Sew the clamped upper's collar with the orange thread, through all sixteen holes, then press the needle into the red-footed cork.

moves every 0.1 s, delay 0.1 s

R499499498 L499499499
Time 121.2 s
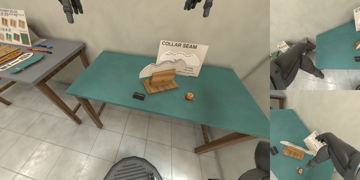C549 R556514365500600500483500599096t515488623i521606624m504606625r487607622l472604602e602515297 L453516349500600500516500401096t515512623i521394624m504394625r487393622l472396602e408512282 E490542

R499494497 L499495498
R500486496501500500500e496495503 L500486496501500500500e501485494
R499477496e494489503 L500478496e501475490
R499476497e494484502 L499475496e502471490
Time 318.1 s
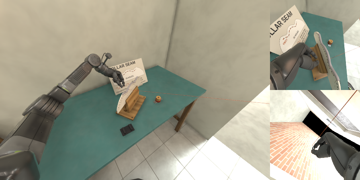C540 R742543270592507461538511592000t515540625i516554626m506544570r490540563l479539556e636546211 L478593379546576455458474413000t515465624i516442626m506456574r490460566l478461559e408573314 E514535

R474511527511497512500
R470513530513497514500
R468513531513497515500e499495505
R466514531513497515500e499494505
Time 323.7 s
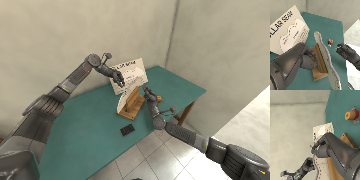C540 R512592368439441553541534585000t515540625i516554626m506544570r490540563l479539556e588601273 L478593378547576455458474413000t515465624i516442626m506456574r490460566l478461559e409573313 E514535

R483498494500502507500
R492498497500501503500
R498499498
hold
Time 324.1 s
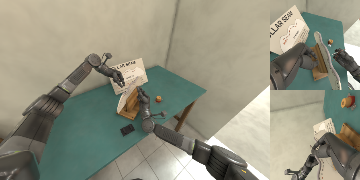C540 R505591366448435555540538583000t515540625i516554626m506544570r490540563l479539556e579606274 L478593378547576455458474413000t515465624i516442626m506456574r490460566l478461559e409573313 E514535

hold
hold
hold
R502499500
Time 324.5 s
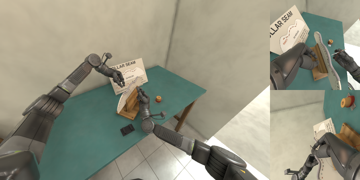C540 R505592366448435555540538583000t515540625i516554626m506544570r490540563l479539556e578606274 L478593378547576455458474413000t515465624i516442626m506456574r490460566l478461559e409573313 E514535

R503499500
hold
hold
hold
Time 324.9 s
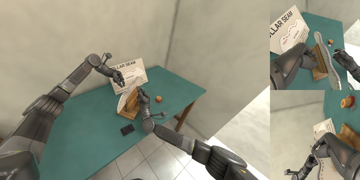C540 R505592366448435555540538583000t515540625i516554626m506544570r490540563l479539556e579606274 L478593378547576455458474413000t515465624i516442626m506456574r490460566l478461559e409573313 E514535

hold
hold
hold
hold
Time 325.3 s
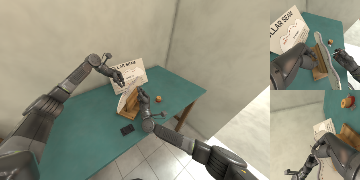C540 R505592366448435555540538583000t515540625i516554626m506544570r490540563l479539556e579606274 L478593378547576455458474413000t515465624i516442626m506456574r490460566l478461559e409573313 E514535

hold
hold
hold
hold
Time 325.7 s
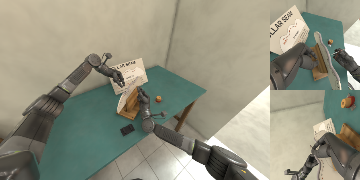C540 R505592366448435555540538583000t515540625i516554626m506544570r490540563l479539556e579606274 L478593378547576455458474413000t515465624i516442626m506456574r490460566l478461559e409573313 E514535

hold
hold
hold
hold
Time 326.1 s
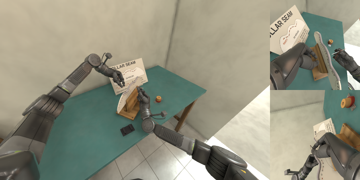C540 R505592366448435555540538583000t515540625i516554626m506544570r490540563l479539556e579606274 L478593378547576455458474413000t515465624i516442626m506456574r490460566l478461559e409573313 E514535

hold
hold
hold
hold
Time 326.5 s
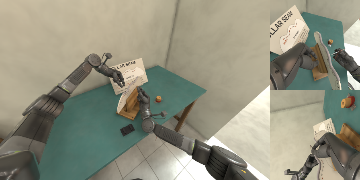C540 R505592366448435555540538583000t515540625i516554626m506544570r490540563l479539556e579606274 L478593378547576455458474413000t515465624i516442626m506456574r490460566l478461559e409573313 E514535

hold
hold
hold
hold
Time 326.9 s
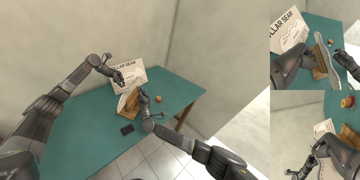C540 R505592366448435555540538583000t515540625i516554626m506544570r490540563l479539556e579606274 L478593378547576455458474413000t515465624i516442626m506456574r490460566l478461559e409573313 E514535

hold
hold
hold
hold
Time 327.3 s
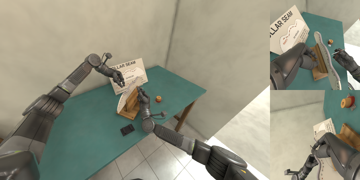C540 R505592366448435555540538583000t515540625i516554626m506544570r490540563l479539556e579606274 L478593378547576455458474413000t515465624i516442626m506456574r490460566l478461559e409573313 E514535

hold
hold
hold
hold
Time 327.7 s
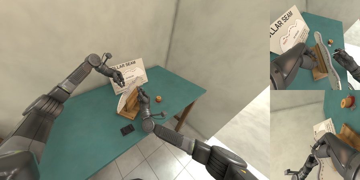C540 R505592366448435555540538583000t515540625i516554626m506544570r490540563l479539556e579606274 L478593378547576455458474413000t515465624i516442626m506456574r490460566l478461559e409573313 E514535

hold
hold
hold
R497499500500499501500
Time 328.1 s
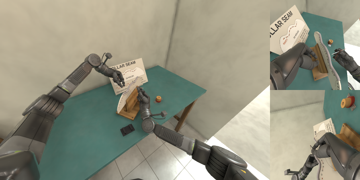C540 R505592366448435555540538583000t515540625i516554626m506544570r490540563l479539556e579606274 L478593378547576455458474413000t515465624i516442626m506456574r490460566l478461559e409573313 E514535

R495500501501499501500
R494500502
R495500501501499500500
R496500501
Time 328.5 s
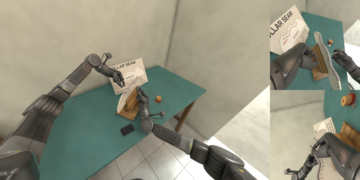C540 R503592367448434554539537584000t515540625i516554626m506544570r490540563l479539556e577606275 L478593378547576455458474413000t515465624i516442626m506456574r490460566l478461559e409573313 E514535

R496500500
R496500500
R496500500
R498501500498498497500
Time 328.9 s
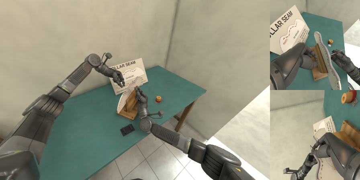C540 R502592367447434553539537584000t515540625i516554626m506544570r490540563l479539556e575606275 L478593378547576455458474413000t515465624i516442626m506456574r490460566l478461559e409573313 E514535

R500501498497497493500
R502501497496496490500
R501501497495495489500e517489503
R501500498495495489500
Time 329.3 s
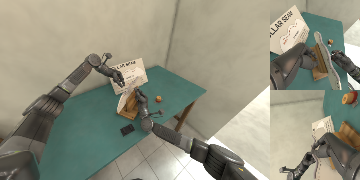C540 R501594367441440554539537584000t515540625i516554626m506544570r490540563l479539556e578605275 L478593378547576455458474413000t515465624i516442626m506456574r490460566l478461559e409573313 E514535

R500499499496495489500
R499499499496495490500
R499499500496496491500
R499498500496497492500
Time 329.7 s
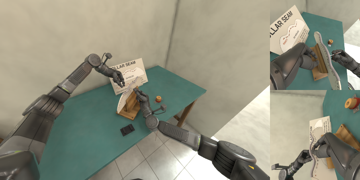C540 R500595367429453553539537585000t515540625i516554626m506544570r490540563l479539556e584600277 L478593378547576455458474413000t515465624i516442626m506456574r490460566l478461559e409573313 E514535

R500498500497497494500
R500498499
hold
hold
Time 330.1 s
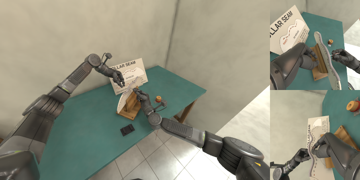C540 R499595368423462552538537584000t515540625i516554626m506544570r490540563l479539556e587596278 L478593378547576455458474413000t515465624i516442626m506456574r490460566l478461559e409573313 E514535

hold
hold
hold
hold
